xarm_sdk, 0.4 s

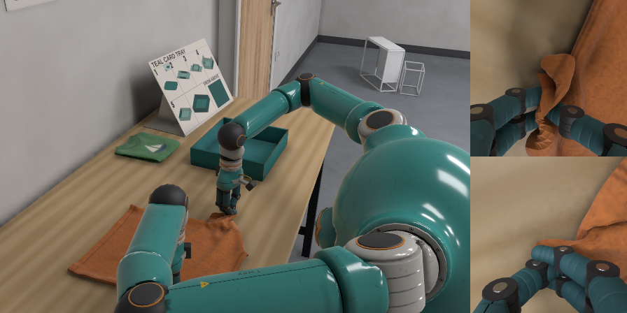R 442 -226 813, 0 -1 -100, 34 94 -1, 0, tips 0 10 139, 12 -7 142, -12 -6 142. L 464 121 831, 2 0 -100, 35 -94 0, 0, tips 0 4 141, 12 -8 145, -12 -8 145. Base. Camera 157 742 1548, 24 -84 -48, -96 -29 3
right.set_servo_cartesian([441.7, -226.2, 812.6, -179.6, -0.1, 159.8])
right.set_gripper_position(0)
right.move_thumb(0.0, 10.1, 139.2)
right.move_index(11.5, -6.6, 141.6)
right.move_middle(-11.5, -5.9, 142.2)
left.set_servo_cartesian([463.6, 120.6, 830.9, 179.8, -0.9, 20.6])
left.set_gripper_position(0)
left.move_thumb(0.0, 4.3, 140.9)
left.move_index(11.5, -8.3, 144.8)
left.move_middle(-11.5, -8.4, 144.7)
base.move(0.0, 0.0, 0.0)

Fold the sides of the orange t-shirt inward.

right.set_servo_cartesian([441.7, -227.8, 809.7, -179.4, -0.1, 159.8])
right.move_thumb(0.0, 25.4, 126.4)
right.move_index(11.5, -19.6, 133.4)
right.move_middle(-11.5, -21.2, 132.5)
left.set_servo_cartesian([463.4, 98.9, 867.7, 180.2, -0.9, 10.6])
left.move_thumb(0.0, -15.2, 128.9)
left.move_index(11.5, 11.0, 134.8)
left.move_middle(-11.5, 11.0, 134.8)
base.move(-0.1, -0.2, 0.0)
